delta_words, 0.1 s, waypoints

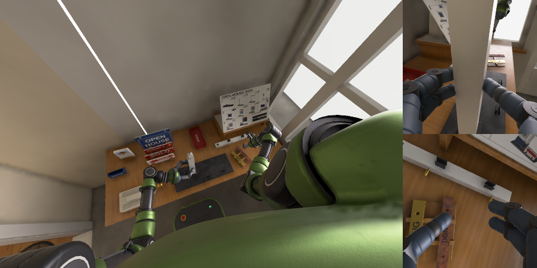R 336 869 479, -10 86 50, 68 -31 67, 46, tips 0 -32 146, 12 31 147, -12 31 147. L -69 812 271, 78 24 58, 58 8 -81, 27, tips 0 23 145, 12 -21 146, -12 -22 146. Base. Camera 1723, 0 85 53, 100 0 0

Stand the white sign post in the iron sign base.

R right 1 down 1 away 1 open 1t500500500i500500500m500500500 L left 1 down 10 tipaway 0 close 15t500475490i500521492m500521492 B499500500
